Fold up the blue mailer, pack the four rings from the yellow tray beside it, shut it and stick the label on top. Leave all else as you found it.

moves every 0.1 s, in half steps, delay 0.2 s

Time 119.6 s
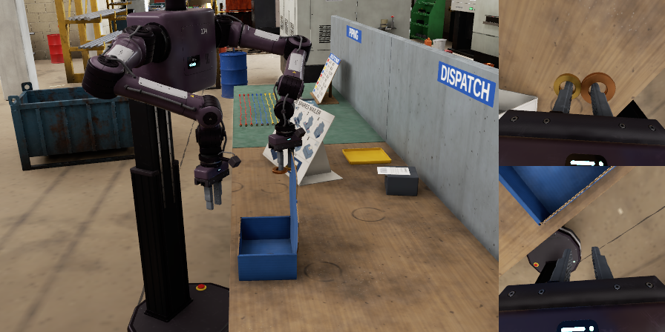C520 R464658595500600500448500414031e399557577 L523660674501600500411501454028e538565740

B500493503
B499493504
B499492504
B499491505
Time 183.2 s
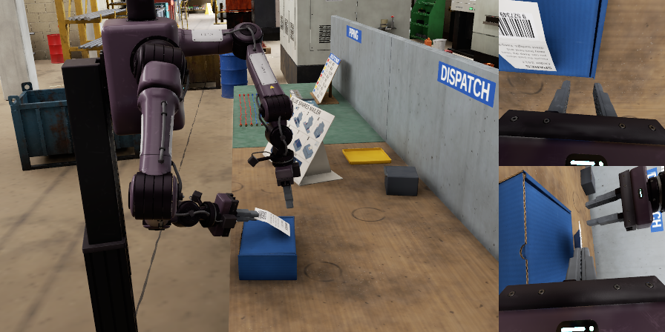C520 R495659576585527545531405498000e444601482 L520661598514599499507500600036e492546656

R482534502 L489512425e498554449
R484528502 L491524440500498500500e493562458
R486520503 L493538458e489558466
R492514503 L494540477499500498500e490548478
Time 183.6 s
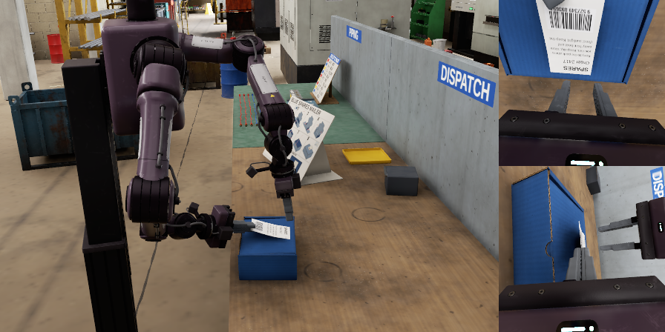C520 R492667576585527545531405498000e441604486 L519664581514599499507500600036e492554644

R496506501 L495532491e491536488
L497524499
R496500501 L499518503
hold
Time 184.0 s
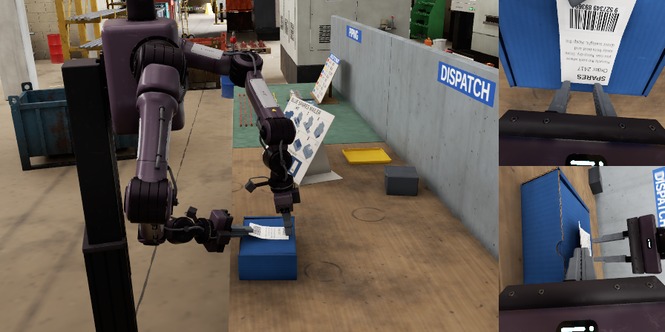C520 R491670576585527545531405498000e440606488 L518672577514599499506500600036e490565638

hold
R498498501500500500512
hold
hold
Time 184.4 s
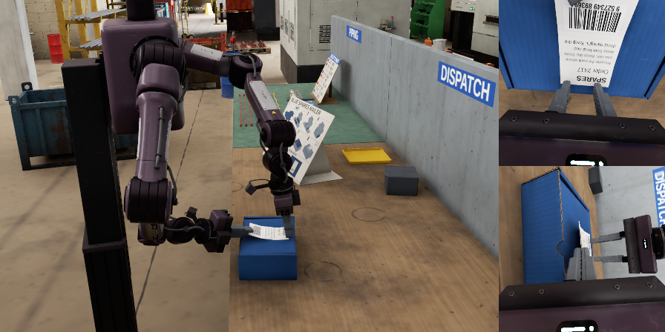C520 R491670576585527545531405498000e440606488 L518673577514599499506500600036e490566638

R496500501
R494498502
R480494503
R460492502496500500500
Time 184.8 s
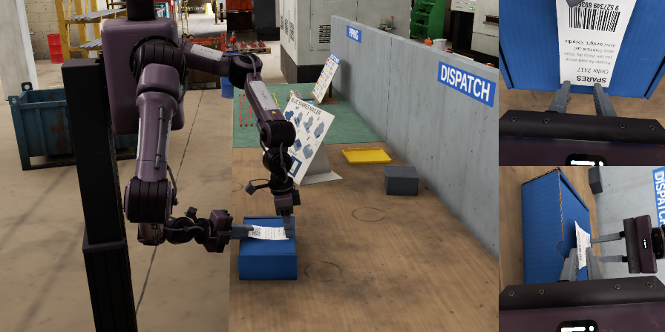C520 R491670576585527545531405498012e440606488 L518673577514599499506500600036e490566638

R445504501482498496500e466500506
R442524498470496494500e458504513 L496506501
R461544497479496495500
R478562498 L494506502
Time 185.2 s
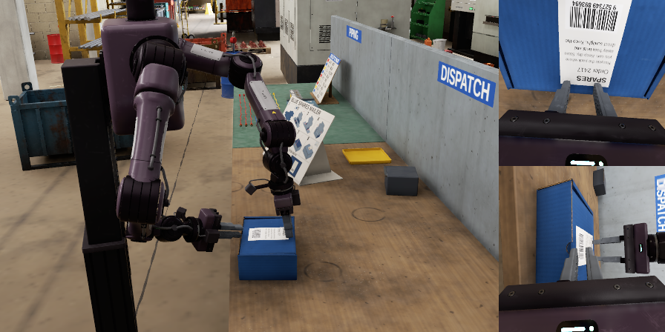C520 R482670576586529543527404509009e433606490 L518673577514599499506500600036e490566638

R508536499498500501500 L488506502
R513516500 L478506504
R507506502 L461506504
L444506506
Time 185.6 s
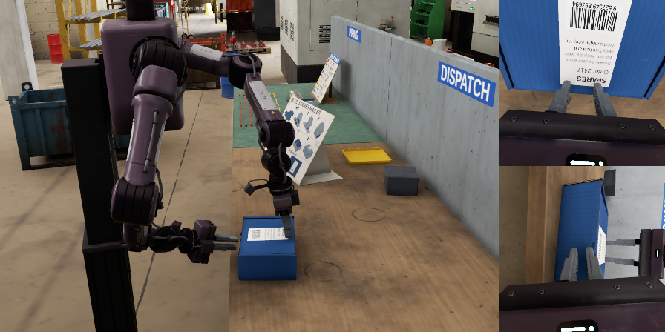C520 R480679576585531543528405514013e432608493 L517673577515599499506500600036e490566639

L432508506
L434506505
L434506505
L437506504
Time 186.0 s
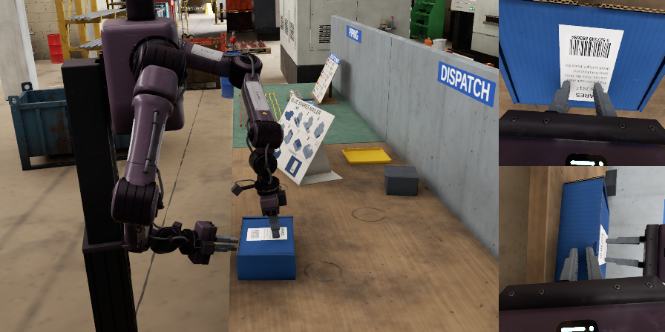C520 R480680576585531543528405514012e432608493 L507673577515599499506500600036e490567641

L444506504
L453506505
L463506505
L476506505
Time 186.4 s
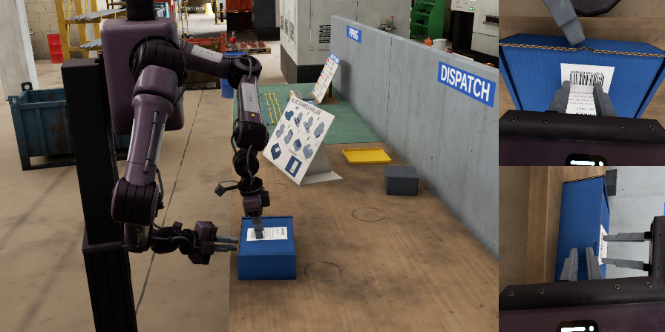C520 R480680576585531543528405514012e432608493 L495674578515599499506500600036e489569643

hold
L491504503
hold
hold
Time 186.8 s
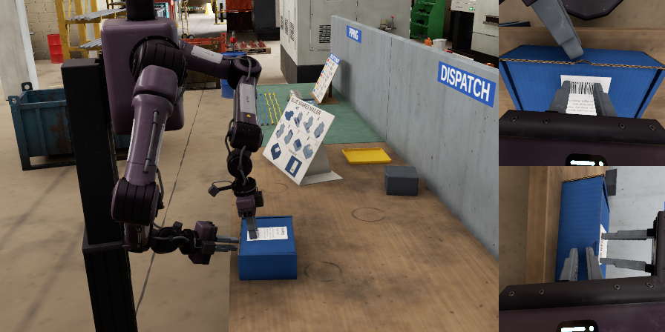C520 R480680576585531543528405514012e432608493 L493674578515599499506500600036e489569643

R485482501500500500524 L498476507
R471466496e482484481 L502450518499498503500
R467460469499500503500e480466458 L505440549498488501500e507458555
R474456441498500505500 L500444581497480499500
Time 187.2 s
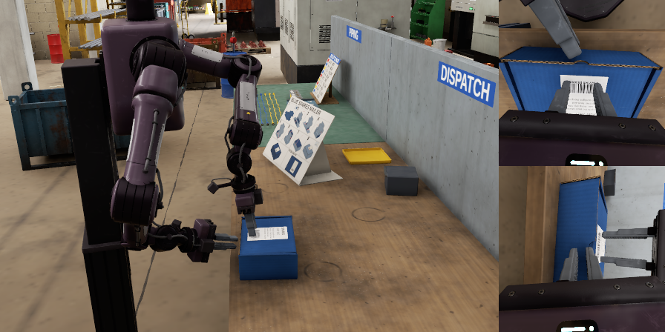C520 R478676575585532542528405514012e430607491 L493669580514599499506500600036e490566646

R479456427496500506500 L499452596496476500500
R484458421496500506500e510432435 L499462601496474501500
R487458419496500508500e509426437 L500466604496472501500
R488458421496500508500 L498466603496472500500
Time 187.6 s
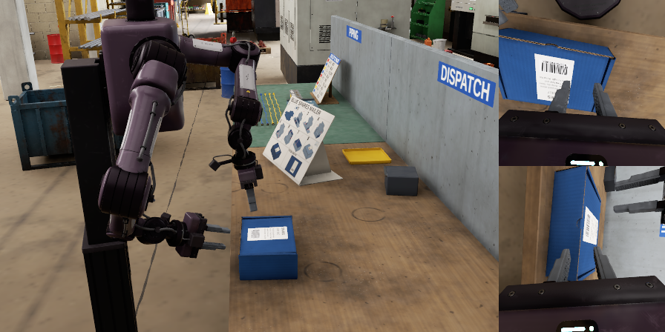C520 R474668562583536542532407516036e430598481 L493659597514599499491503600036e489560662

R488462426496500506500 L497466597497474499500
R487466435496500506500e515436465 L499468590498478501500
R491474452 L498478569498482501500
R493484470 L497486544500488500500
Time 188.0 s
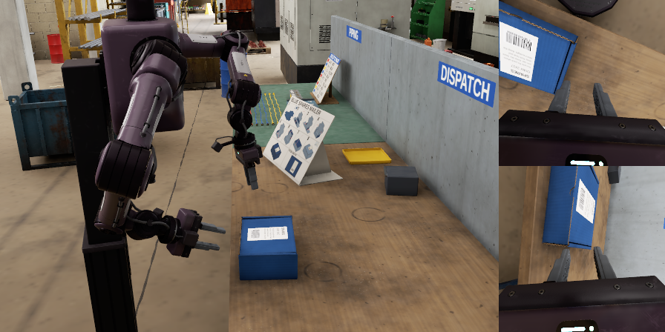C520 R471659545581542541538409519036e435581468 L493651619515599499471505595036e480553685

R496492484500502500500 L498494522
hold
R500500500
L497498499500500500500
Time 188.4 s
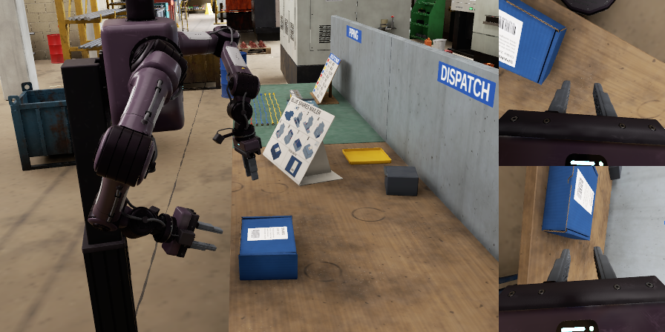C520 R470656539580544540539410519036e436574464 L493649627514599499464506593036e473550694

L498498501
hold
hold
hold
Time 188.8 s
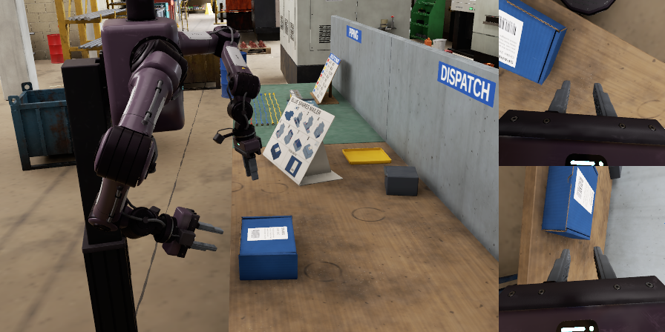C520 R470656539581544540539410519036e436574464 L493649627514599499464506593036e473550694

hold
hold
hold
hold
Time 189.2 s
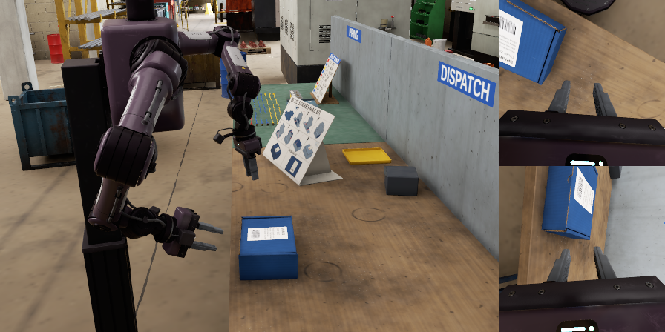C520 R470656539581544540539410519036e436574464 L493649627514599499464506593036e473550694

done
